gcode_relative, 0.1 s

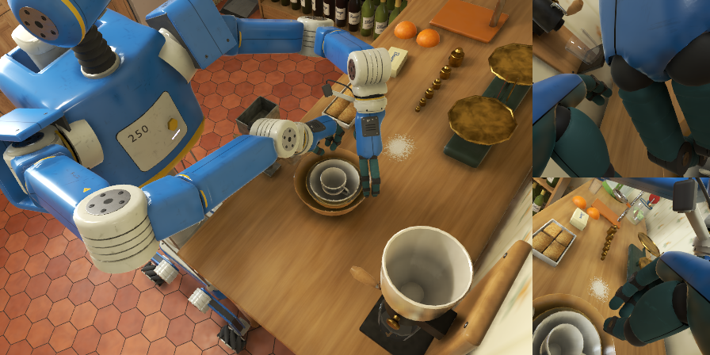R 444 215 221, 3 16 -99, 23 96 16, 11, tips 15 39 124, 21 65 126, 4 65 126. L 540 232 203, 1 -2 -100, -64 77 -2, 96, tips 15 31 112, 21 -124 112, 4 -124 114. Camera 774 -250 989, -43 36 -83, 78 61 -14

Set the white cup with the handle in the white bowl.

M2
